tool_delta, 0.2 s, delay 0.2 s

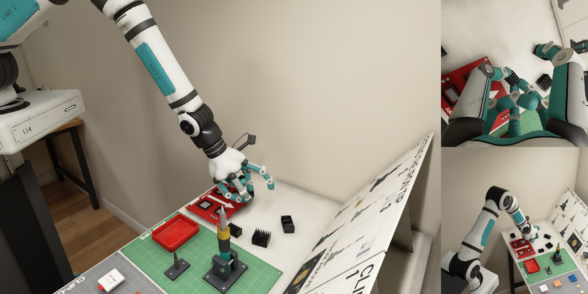R 52 440 624, 49 87 -7, -41 16 -90, 16, tips 0 -23 146, 66 -21 147, 7 10 146, -7 10 146, 20 7 93. Base. Camera 1324, -2 42 91, 100 5 0

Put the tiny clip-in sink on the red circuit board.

R473519483488502511485t500509496i500500500m496493496r504495497l500500500
